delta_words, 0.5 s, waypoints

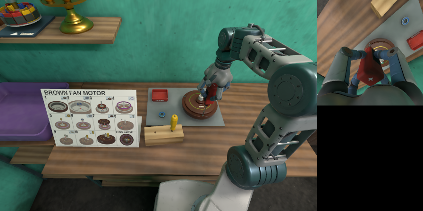R 240 506 481, 0 100 1, -9 -1 100, 34, tips 0 -26 156, 27 0 157, 0 27 157, -27 0 156. Base. Head 9 51. Camera 1555, 0 78 63, 100 0 0

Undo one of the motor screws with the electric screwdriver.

R down 8 tipaway 0 close 15t500540472i446500450m500445450r554500451 B500500500 E499500
